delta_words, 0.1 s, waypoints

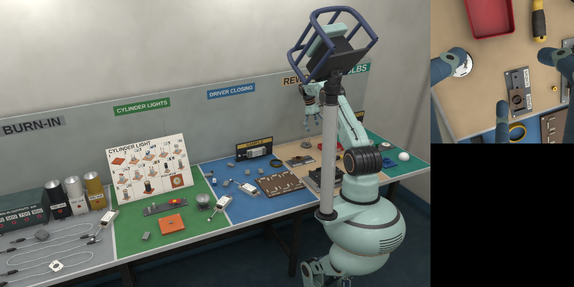R 583 905 1755, 29 94 -19, -33 -9 -94, 90, tips 0 -53 147, 46 26 147, -46 26 147. Base. Camera 1082, -3 49 87, 100 5 0

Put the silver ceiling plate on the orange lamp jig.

R left 21 down 45 away 61 tipaway 11 cw 7 tipleft 14 open 1t500500500i500500500m500500500 B500500500
